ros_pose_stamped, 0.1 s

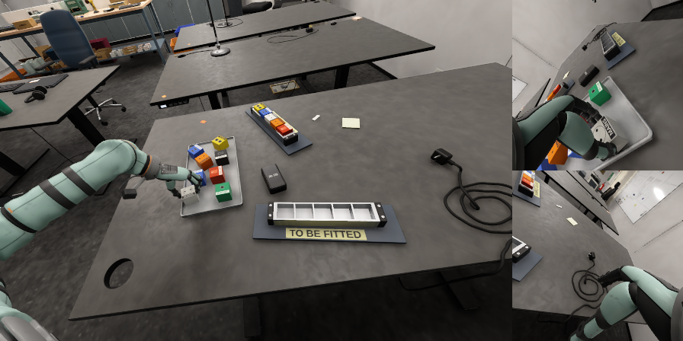R 516 -257 179, 0 0 -100, 100 0 0, 81, tips 13 -10 103, 18 89 104, 3 90 105. L 451 430 41, 0 0 -100, -70 72 0, 38, tips 13 -12 105, 18 -62 106, 4 -63 105. Base. Camera 230 40 500, 57 37 -73, 42 -90 -13
right_pose: {position: {x: 0.5155, y: -0.2567, z: 0.1794}, orientation: {x: -0.707, y: -0.707, z: 0.001, w: 0.000}}
right_gripper: {position: 0.0806}
right_thumb: {thumb_x: 0.0126, thumb_y: -0.0103, thumb_z: 0.1033}
right_index: {index_x: 0.0178, index_y: 0.0890, index_z: 0.1043}
right_middle: {middle_x: 0.0034, middle_y: 0.0896, middle_z: 0.1053}
left_pose: {position: {x: 0.4508, y: 0.4301, z: 0.0412}, orientation: {x: 0.375, y: -0.927, z: 0.000, w: 0.002}}
left_gripper: {position: 0.0378}
left_thumb: {thumb_x: 0.0128, thumb_y: -0.0122, thumb_z: 0.1048}
left_index: {index_x: 0.0178, index_y: -0.0624, index_z: 0.1057}
left_middle: {middle_x: 0.0036, middle_y: -0.0629, middle_z: 0.1053}
base: {forward: 0.0000, left: 0.0000, turn_left: 0.000}

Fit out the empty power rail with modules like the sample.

right_pose: {position: {x: 0.5156, y: -0.2566, z: 0.1794}, orientation: {x: -0.707, y: -0.707, z: 0.001, w: 0.000}}
left_pose: {position: {x: 0.4508, y: 0.4301, z: 0.0413}, orientation: {x: 0.375, y: -0.927, z: 0.000, w: 0.002}}
left_gripper: {position: 0.0213}
left_thumb: {thumb_x: 0.0158, thumb_y: -0.0441, thumb_z: 0.0958}
left_index: {index_x: 0.0168, index_y: -0.0444, index_z: 0.1007}
left_middle: {middle_x: 0.0036, middle_y: -0.0523, middle_z: 0.1023}
base: {forward: 0.0001, left: -0.0001, turn_left: 0.000}
